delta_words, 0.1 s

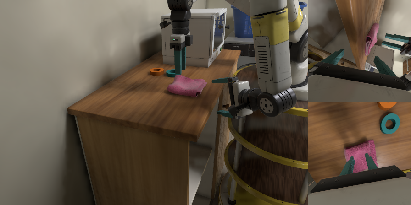R 92 309 917, 0 100 0, 43 0 90, 40. L 225 387 798, -37 34 87, -14 -94 31, 110. Camera 1306, -2 45 89, 100 5 0

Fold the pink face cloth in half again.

R right 13 down 1 cw 7 open 3 L right 0
